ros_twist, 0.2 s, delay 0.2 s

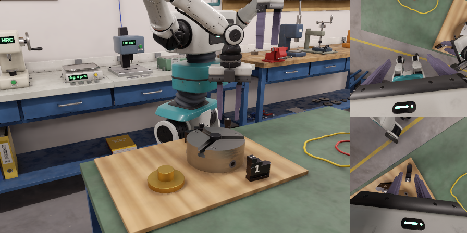R 351 -301 81, 0 0 -100, 91 42 0, 42. L 368 -58 293, 0 0 -100, 0 -100 0, 128. Base. Camera 773 -1094 394, -60 73 -33, 78 63 -3

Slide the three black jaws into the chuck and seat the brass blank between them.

right_twist: {linear: {x: 0.002, y: 0.000, z: -0.024}, angular: {x: 0.00, y: 0.01, z: 0.00}}
right_gripper: {position: 0.002}
left_twist: {linear: {x: 0.000, y: 0.000, z: 0.000}, angular: {x: 0.00, y: 0.00, z: 0.00}}
left_gripper: {position: 0.128}
cmd_vel: {linear: {x: 0.000, y: 0.000}, angular: {z: 0.00}}
